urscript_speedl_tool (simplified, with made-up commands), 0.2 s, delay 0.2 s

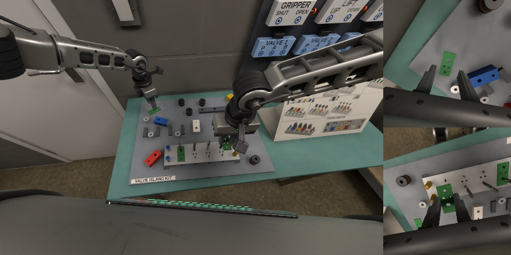R 115 380 195, 0 100 0, -100 0 -8, 27. L -187 449 420, 0 100 0, 58 0 -82, 44. Base. Head 4 57. Camera 1329, 0 84 54, 100 0 0

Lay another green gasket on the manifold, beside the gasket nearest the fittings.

right: speedl(in_tool([0.000, 0.000, 0.011, 0.00, 0.00, 0.00]), a=5)
right: rq_move(255)
left: speedl(in_tool([-0.001, -0.001, 0.015, 0.00, 0.00, 0.00]), a=5)
left: rq_move(153)
set_base([0.000, 0.000, 0.00])
set_head([0.00, 0.00])
